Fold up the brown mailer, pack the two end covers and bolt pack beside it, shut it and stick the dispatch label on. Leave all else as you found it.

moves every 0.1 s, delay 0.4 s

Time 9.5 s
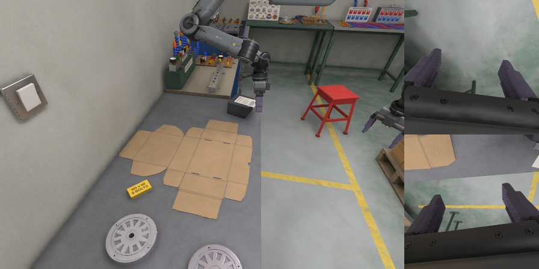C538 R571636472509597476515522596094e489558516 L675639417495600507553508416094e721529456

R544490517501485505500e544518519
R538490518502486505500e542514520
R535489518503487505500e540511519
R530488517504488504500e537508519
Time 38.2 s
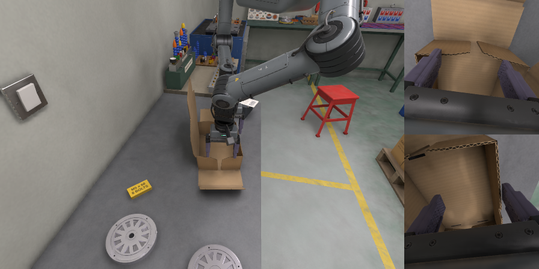C538 R528646442499600491600500492094e526581536 L518648403498600499400498505093e569536368

R492494550495533505460
R492498547495534504471
R493502545494534504500
R495504544495534504500
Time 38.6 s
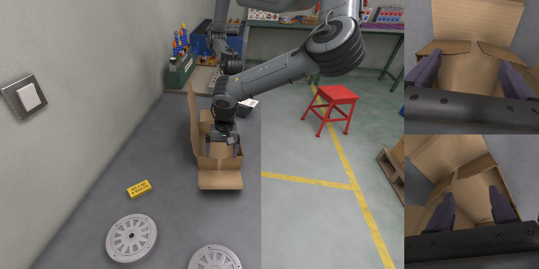C538 R525636460490599486591503458048e519581554 L518648403498600499400498505093e569536368

R494504544495534504500
R496503544495534504500
R494506543495533504500
R496520536496527503500
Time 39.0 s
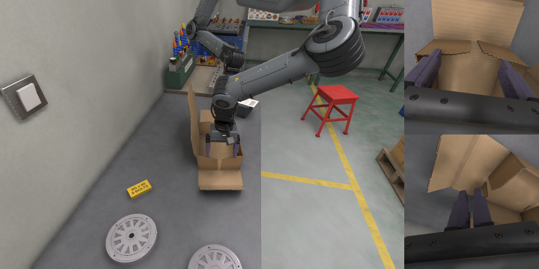C538 R523636480476596486557503418012e492572563 L518648403498600499400498505093e569536368

R498535526498519503500
R501546515499510501500 L501511503
R500548505500503500538
R500536503
